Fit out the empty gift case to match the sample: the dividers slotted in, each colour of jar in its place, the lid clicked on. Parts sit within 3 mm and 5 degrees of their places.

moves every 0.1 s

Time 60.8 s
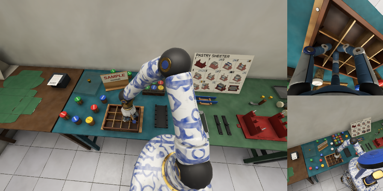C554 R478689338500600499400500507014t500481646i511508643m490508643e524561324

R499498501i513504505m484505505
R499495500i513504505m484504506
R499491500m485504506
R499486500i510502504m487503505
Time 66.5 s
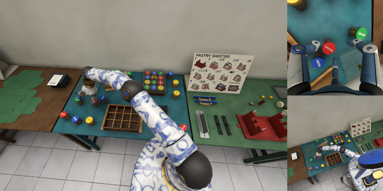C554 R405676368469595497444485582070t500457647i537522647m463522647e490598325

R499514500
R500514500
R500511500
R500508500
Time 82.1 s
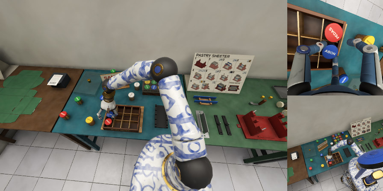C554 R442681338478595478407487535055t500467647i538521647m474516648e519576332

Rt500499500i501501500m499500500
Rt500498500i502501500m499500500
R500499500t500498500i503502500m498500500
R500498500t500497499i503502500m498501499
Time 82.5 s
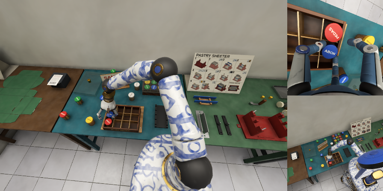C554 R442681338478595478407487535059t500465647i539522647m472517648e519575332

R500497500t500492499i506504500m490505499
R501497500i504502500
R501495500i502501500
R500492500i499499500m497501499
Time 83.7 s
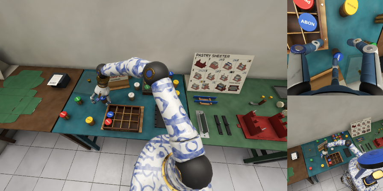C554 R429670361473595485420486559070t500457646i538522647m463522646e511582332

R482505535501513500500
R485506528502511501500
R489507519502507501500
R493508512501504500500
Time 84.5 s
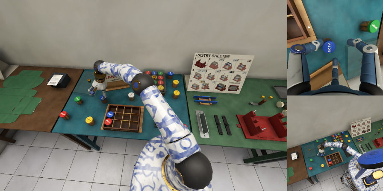C554 R421674375471595491431486571070t500457646i538522647m463522646e501595331

hold
R499507499501501501500
R498514499
R499516499
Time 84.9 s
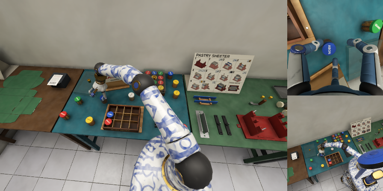C554 R420678375470595492432485572070t500457646i538522647m463522646e501596332

R499514500
R500511500
R500507500
R500504499
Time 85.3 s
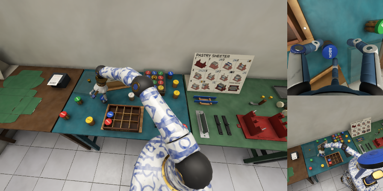C554 R420682375470595492432484571070t500457646i538522647m463522646e500599332

hold
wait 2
Rt500510500m506497501
hold
Rt500510500m506497501
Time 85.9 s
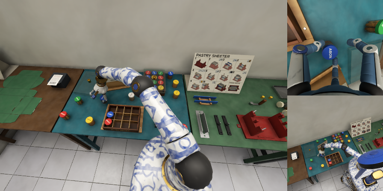C554 R420682375470595492432484571063t500464646i538522647m466520647e500599332

Rm506496500
Rt500502500m507496499
Rm507496499
Rm507495499
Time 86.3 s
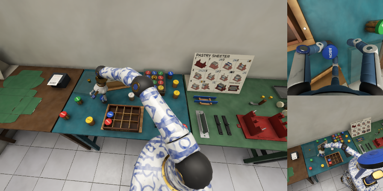C554 R420682375470595492432484571057t500467647i538522647m472517647e500599332

Rt500502500m507494499
Rt500503500m506493498
Rt500505500m506491498
Rt500507499m506490497
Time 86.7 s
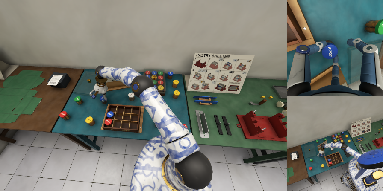C554 R420682375470595492432484572055t500466647i538522647m475516647e500599332

Rt500509498m506489497
R500498500
R501489499500499500500
R503478496500498500500
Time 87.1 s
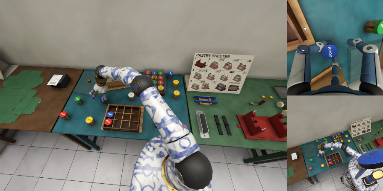C554 R420681374470595492431485571055t500466648i538522647m474515647e501597332

R509469487500495500500e518472501
R516467476500492500500e526461500
R523469467500490500500
R526474460499489500500
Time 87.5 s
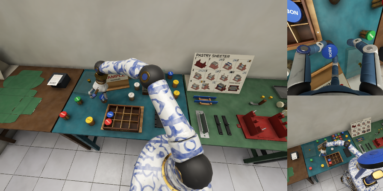C554 R427668365471595490425484564055t500466648i538522647m474515647e510581331

R528480457499489500500
R529484456499489500500
R530487455499489500500
R530490455499488499500
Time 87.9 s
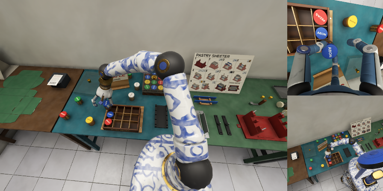C554 R440661346472595485416483551055t500466648i538522647m474515647e524565326

R529494456499489499500
R526498459499490500500
R523503465498491500500e517489493
R519506472498493499500e512495497
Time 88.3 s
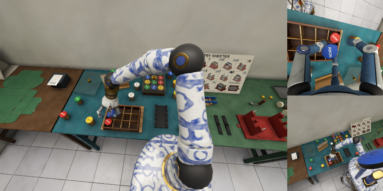C554 R451660329475595481409483538055t500466648i538522647m474515647e532556321

R512509482499496499500e506499500
R506510489
R503507495500499500500
R501502499500499500500
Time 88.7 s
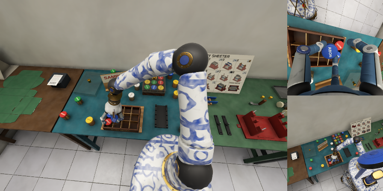C554 R455664323476595480408484535055t500466648i538522647m474515647e534556320

hold
hold
hold
R499501502497500498500
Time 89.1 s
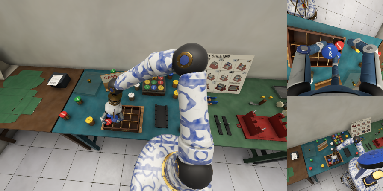C554 R455664324477595479407485534055t500466648i538522647m474515647e534556321

R498505503495500497500
R498515503497500498500
R499524501
R500528500
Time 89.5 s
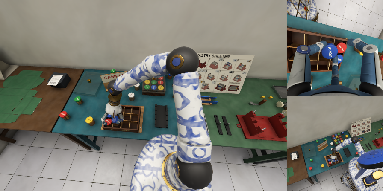C554 R455671324479595475407489535055t500466648i538522647m474515647e531561325

R500528500
R500522500
R500515499
R501508500
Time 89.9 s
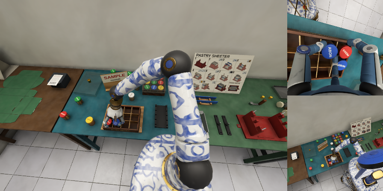C554 R455680324479595475407488535055t500466648i538522647m474515647e527566328

hold
hold
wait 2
R499501499
R499502499
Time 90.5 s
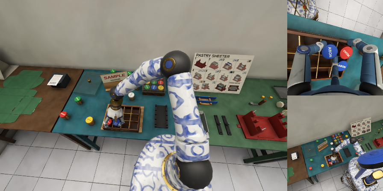C554 R455680324479595475407488535055t500466648i538522647m474515647e527567328

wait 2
R500500500
hold
Rt500501499m501499499
Rt500501500m501500500
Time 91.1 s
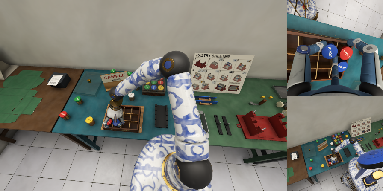C554 R454681324479595475407488535056t500466648i538522647m474516647e527567328

Rt500499500i501500500m499500500
Rt500499500i501501500m499500500
Rt500498500i502501500m498500500
R500499500t500498500i503502500
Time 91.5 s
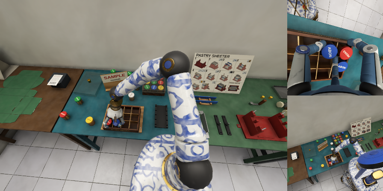C554 R454681324479595475407488535059t500464648i538522647m472517648e527567328

R500498500t500494500i506503500m494503500
R500497500t500492499i506504500m490505499
R501497500t500494499i503502500m492505499
R501496500m495503499
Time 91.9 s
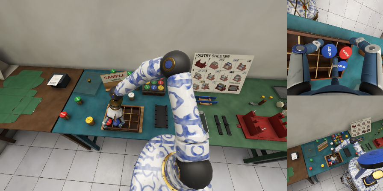C554 R454680324479595476407488535074t500457647i544525647m464521647e527567328

R500493500i498499500
R498487500i497498500
R494483500i496497500
R481483502501502500500i495497500
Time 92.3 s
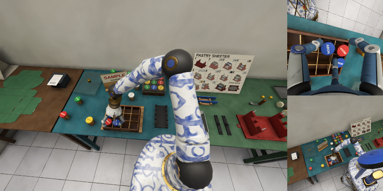C554 R453675324479595476407488535073t500457647i541524647m463522647e528564326

R468486503501504500500
R458491504501505500500
R454495505501505501500
R452497505501505501500
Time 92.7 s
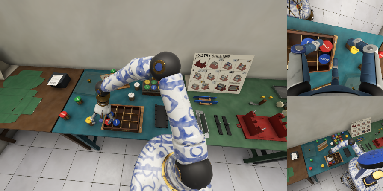C554 R436671326478595478409488541071t500457647i538522647m463522647e517566325

R452499505501505501500
R455502505502505501500e470519497
R460503504502505501500
R467504504501504501500
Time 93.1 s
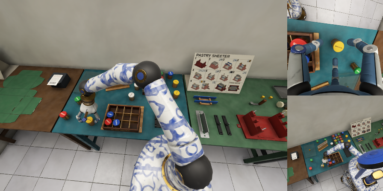C554 R419671328476595481412487546071t500457647i538522647m463522647e503574323

R474506503501503501500
R482507502
R489507501501501501500
R495504501
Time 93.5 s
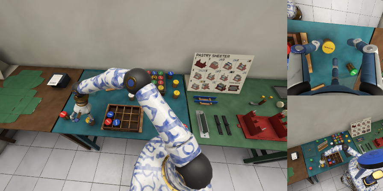C554 R408673329474595482414486549071t500457647i538522647m463522647e496580322

hold
hold
hold
hold
R502507499
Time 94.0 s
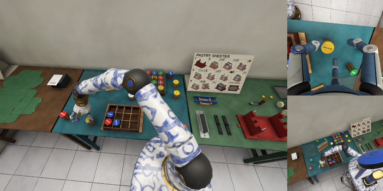C554 R408674329474595483414485549071t500457647i538522647m463522647e495580322

R503514499501501500500
R502517500
R501515500
R500511500
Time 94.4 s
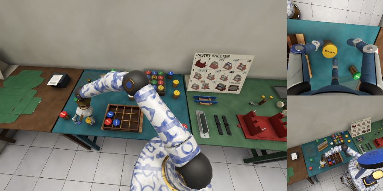C554 R408681329474595484415485550071t500457647i538522647m463522647e495583322

R500507500
R500504500
hold
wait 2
Rt500510500m506496500
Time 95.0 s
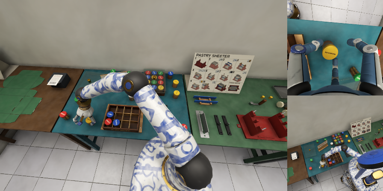C554 R408682329474595484415485550071t500457647i538522647m463522647e494584323

hold
Rt500510500m506496500
Rm506496500
Rm506497500
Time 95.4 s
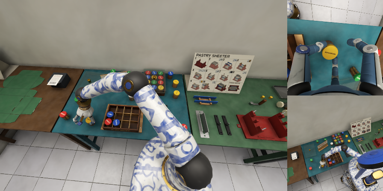C554 R408682329474595484415485550060t500467647i538522647m468518647e494584323

Rm506497500
Rm506496500
Rt500502499m506495499
Rt500503499m506494499
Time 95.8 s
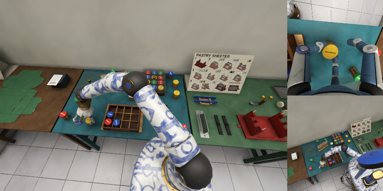C554 R408682329474595484415485550056t500466647i538522647m473517648e494584323

Rt500505499m507492498
Rt500506498m507491497
Rt500508498m506490497
R500498500
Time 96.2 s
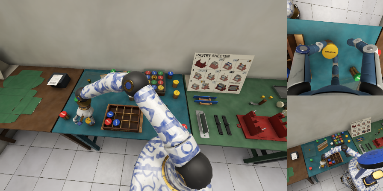C554 R408682329474595484415485550055t500466647i538522647m474516648e494584323

R501488500
R504477501500499501500
R514468502500497500500
R526464504500496500500t500503500m502497498
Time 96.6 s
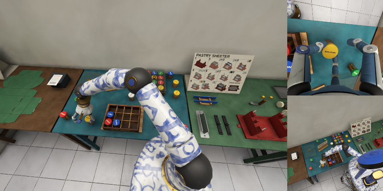C554 R411674329474595484414485548055t500467647i538522647m474516648e498578322

R537467506500495500500t500504500
R546473508499495500500t500505499m503495498
R550480509499495499500t500507498m505493497
R552485509499495499500t500508497m507491497e543481504
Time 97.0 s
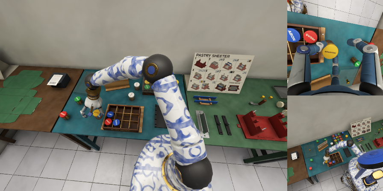C554 R429662333475595482411484542056t500467647i538522647m473516647e514565323

R552491508499495499500t500508497m506490497e542486504
R550497508500495500500
R542502507500495500500
R533505506
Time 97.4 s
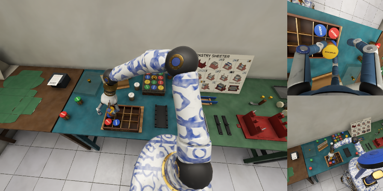C554 R450660336475595481408484536055t500468646i538522647m473516647e531560324

R522508504499498499500
R513509502
R505506501
R501502500
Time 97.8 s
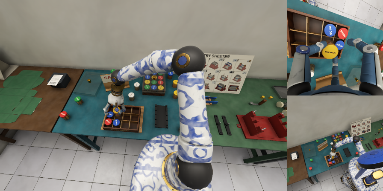C554 R456664337476595479407484535055t500468646i538522647m473516647e535561325

hold
hold
hold
R499502500500500498500
R498505501500500497500
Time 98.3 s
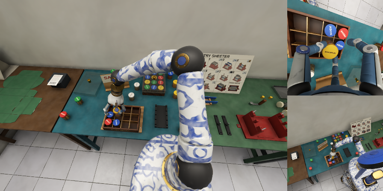C554 R456664337478595479407486534055t500468646i538522647m473516647e534561325

R498515501
R499524500
R500528500
R500527500
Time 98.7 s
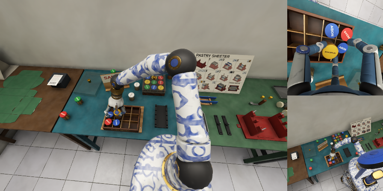C554 R456673337479596479407487535055t500468646i538522647m473516647e530566328

R500522500500500500500
R500516500
R500508499
hold
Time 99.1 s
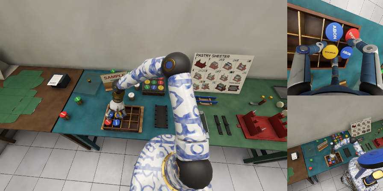C554 R456681337479595479407487535055t500468646i538522647m473516647e528570330

R501499500
hold
hold
hold
R500501500
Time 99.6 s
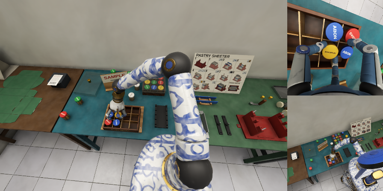C554 R456680337479596479407487535055t500468646i538522647m473516647e529569330

R500502500
R500502500
hold
hold
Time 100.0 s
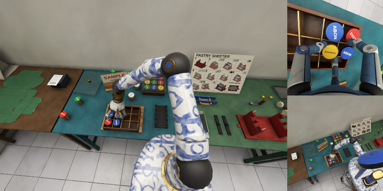C554 R456681337479595479407487535055t500468646i538522647m473516647e528570331

hold
Rt500501500m501499500
Rt500501500m501500500
Rt500499500i501501500m499500500
R500499500t500499500i502501500m499500500
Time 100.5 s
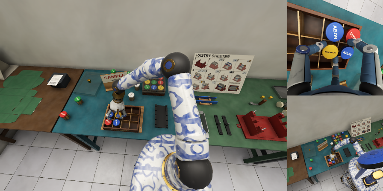C554 R456681337479596479407487535058t500466647i538522647m472518647e528570331

Rt500498500i503502500m498500500
R500498500t500497500i503502500m497501500
R500497500t500491500i505503500m491505499
R500497500t500492500i503502500m492504499
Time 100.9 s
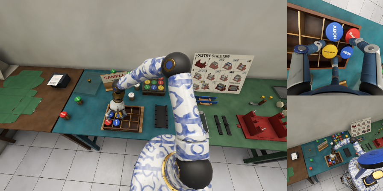C554 R456680338479596479407487535068t500460647i542524647m467520647e528570330

R500496500i501500500
R501493500i498499500
R504487501i497498500
R509483504i496498500
